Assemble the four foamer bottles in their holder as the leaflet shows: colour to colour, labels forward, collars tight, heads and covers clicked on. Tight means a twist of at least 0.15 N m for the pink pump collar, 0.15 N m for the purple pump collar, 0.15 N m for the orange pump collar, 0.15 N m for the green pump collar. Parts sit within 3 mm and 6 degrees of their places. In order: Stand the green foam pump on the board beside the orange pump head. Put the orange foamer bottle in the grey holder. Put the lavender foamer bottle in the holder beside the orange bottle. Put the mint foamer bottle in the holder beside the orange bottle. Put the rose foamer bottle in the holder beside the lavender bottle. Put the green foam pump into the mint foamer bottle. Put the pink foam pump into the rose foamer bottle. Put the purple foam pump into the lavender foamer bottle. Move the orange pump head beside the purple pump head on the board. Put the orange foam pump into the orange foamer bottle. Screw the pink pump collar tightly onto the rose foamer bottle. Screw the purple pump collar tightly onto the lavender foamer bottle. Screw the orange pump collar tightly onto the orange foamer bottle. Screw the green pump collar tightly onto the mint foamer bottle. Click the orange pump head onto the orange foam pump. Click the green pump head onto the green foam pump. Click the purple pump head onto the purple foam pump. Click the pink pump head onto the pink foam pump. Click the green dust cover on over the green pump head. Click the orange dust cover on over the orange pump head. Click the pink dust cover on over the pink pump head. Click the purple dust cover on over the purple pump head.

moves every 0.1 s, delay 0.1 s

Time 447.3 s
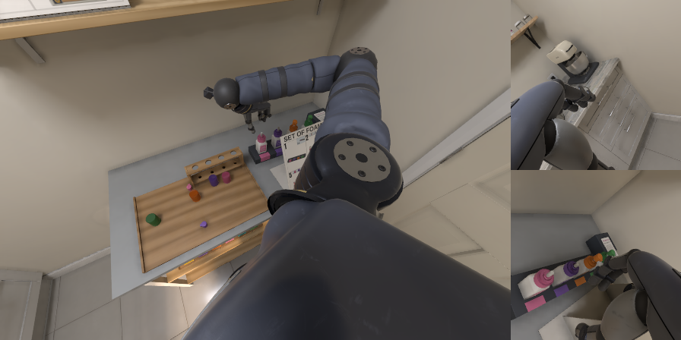C555 R496604372518598503548488587051t515514625i524579625m507580626r490540566l479539560e552546358 L359578203467594510590534474096t515512623i521394624m504394625r487393622l472396602e426530116 E446555

R469499455499487503500e467490509
R469500456499487503500e459490507
R468501456498487503500e454484505
R468500455498486502500e449477502
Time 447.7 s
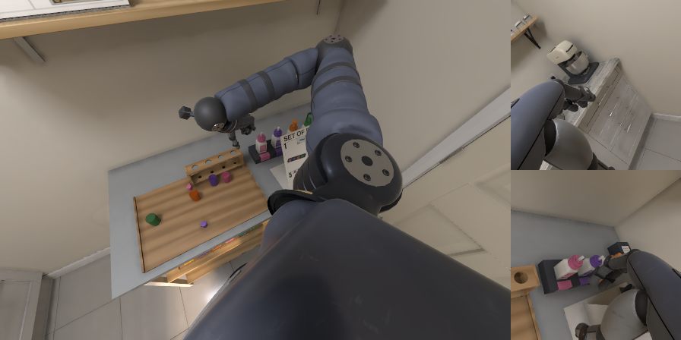C555 R482604353513599506530491595051t515514625i524579625m507580626r490540566l479539560e534540362 L359577203467594510590534474096t515512623i521394624m504394625r487393622l472396602e426529116 E446555

R468499455498486502500e444470496
R469500455498487502500e443474492
R469499455498487503500e444477487
R469499456498487503500e446481483
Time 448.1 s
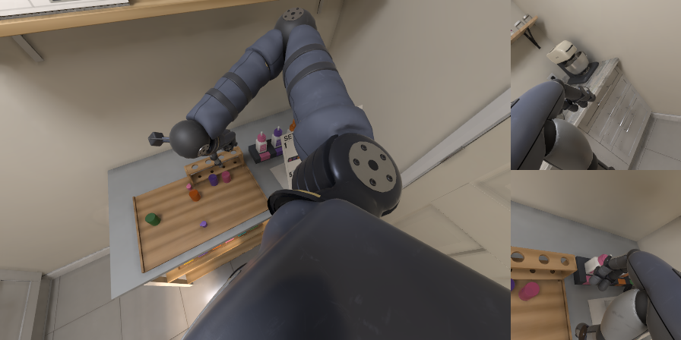C555 R468604333509599506510493599051t515514625i524579625m507580626r490540566l479539560e509529358 L359577203467594510590534474096t515512623i521394624m504394625r487393622l472396602e426529116 E446555

R469500457498487502500e449491482
R469502456497487502500e452498480
R471511458497486502500e455505479
R473523463497486502500e459515480
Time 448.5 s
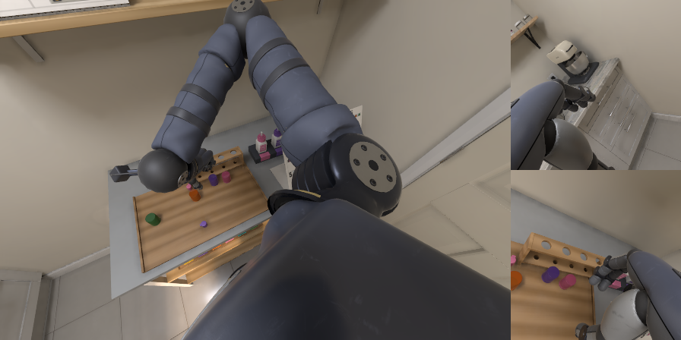C555 R455604316505600505492496600051t515514625i524579625m507580626r490540566l479539560e492527351 L359577203467594510590534474096t515512623i521394624m504394625r487393622l472396602e426529116 E446555

R481536473497487502500e469524486
R490547486497487502500e484536496
R496553495497488502500
R500555500498490502500
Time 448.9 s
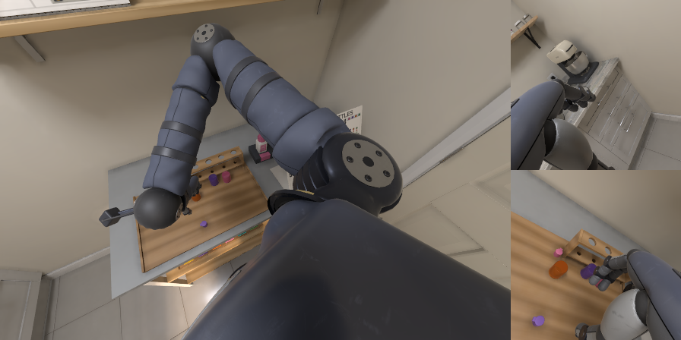C555 R446622303502600501470499595051t515514625i524579625m506580626r490540566l479539560e477541346 L359577203467594510590534474096t515512623i521394624m504394625r487393622l472396602e427529116 E446555

R501555501499493502500e503548503
R501555501e510557504
R501554501e515559502
R501551501e517554499
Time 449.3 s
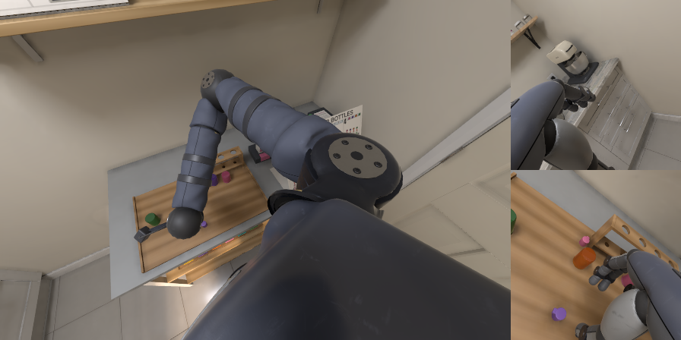C555 R446646303500600500462500593051t515514625i524579625m506580626r490540566l479539560e480564346 L359577203467594510590534474096t515512623i521394624m504394625r487393622l472396602e426529116 E446555

R502537502e514538498
R502516502e508516500
R501503502
R500500501500500500500
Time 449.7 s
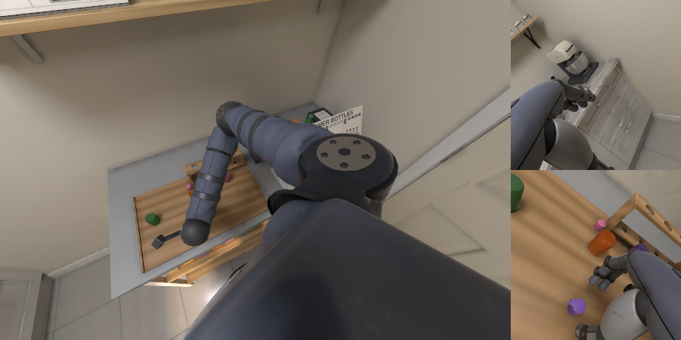C555 R446658303500600500462500593051t515514625i524579625m506580626r490540566l479539560e483574345 L359577203467594510590534474096t515512623i521394624m504394625r487393622l472396602e426529116 E446555

hold
Rt500501500i500499500m500499500
R500505501500499500500t500510500i500491500m500490500
R499514502t500512500i500488500m500488500
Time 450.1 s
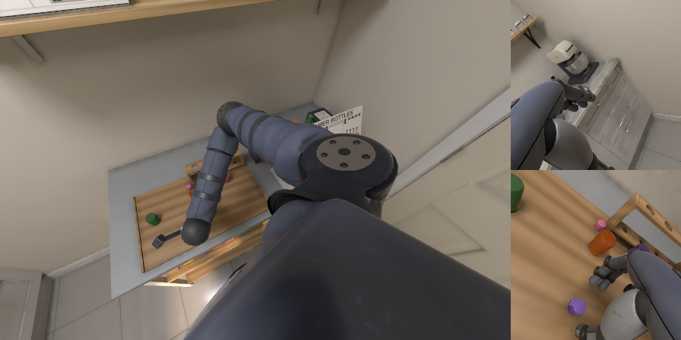C555 R446659303500600500462500593050t515514625i524579625m506579626r490540566l479539560e483574345 L359577203467594510590534474096t515512623i521394624m504394625r487393622l472396602e426529116 E446555

R499519501500498500500t500512500i500488500m500487500e509518498
R500519501t500511500i500488500m500487500e511519498
R501515501500499501500t500511500i500492500m500494500
R500510501500499501500t500504500i500494500m500494500
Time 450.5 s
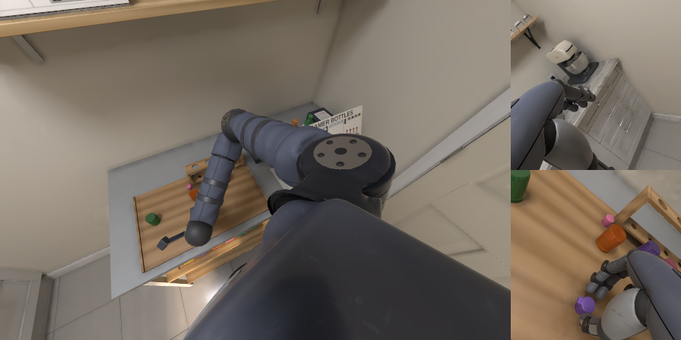C555 R446667303500600500460500592019t515529625i524563626m507562626r490540566l479539560e486581344 L359577203467594510590534474096t515512623i521394624m504394625r487393622l472396602e426529116 E446555

R500506500t500501499i500499499m500498499
Rt501507498i499496499m500495498r500500499l500500499
Rt502514495i499494498m499494497r500500497l500500497
Rt502517495i498492498m499493497l501500497
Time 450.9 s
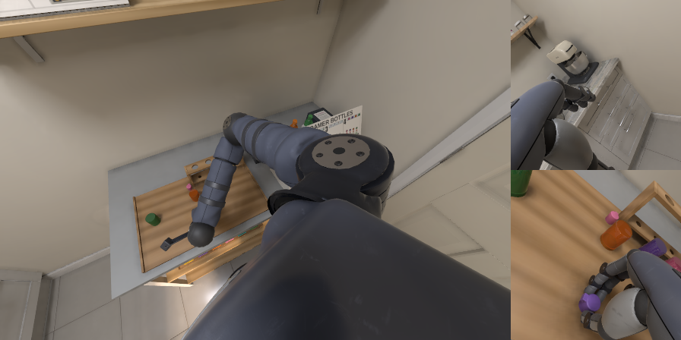C555 R446669304500600500459500591015t515530625i524561625m507560625r490540565l479539559e487582344 L359578203467594510590534474096t515512623i521394624m504394625r487393622l472396602e426529116 E446555

Rt502516495r500500497
Ri498491497m500492497r500500497l501501497
Rm500493497
Rr500500497l500500498
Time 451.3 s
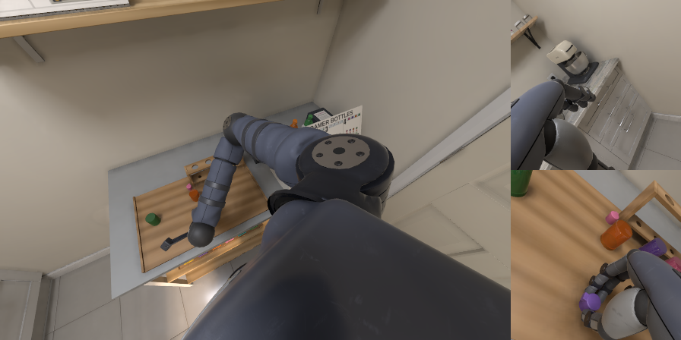C555 R446669304500600500459500591014t515532624i523561625m506559625r490540562l479539556e487582344 L359578203467594510590534474096t515512623i521394624m504394625r487393622l472396602e426529116 E446555

Rt502516495r500500497l500500498
hold
hold
R500492500m500494498r500501498l500501498
